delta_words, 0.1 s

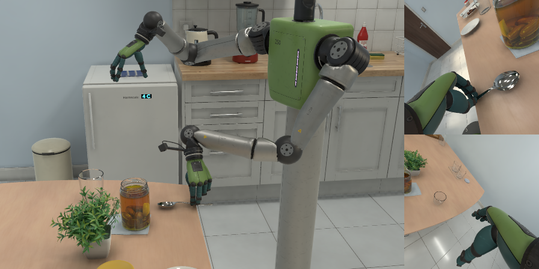R -262 403 1719, 0 100 0, -85 0 -52, 96, tips 15 -12 123, 21 106 124, 4 106 125, -13 107 122, -28 104 102. L -21 755 1410, 0 100 1, -27 -1 96, 0, tips 15 -42 123, 23 -53 125, 7 -53 125, -10 -42 57, -22 -41 52. Camera 771, 0 34 94, 100 -1 0

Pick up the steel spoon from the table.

R right 0 L down 1 tipaway 0 open 8t500508500i501492500m500492499r500501504l500501504
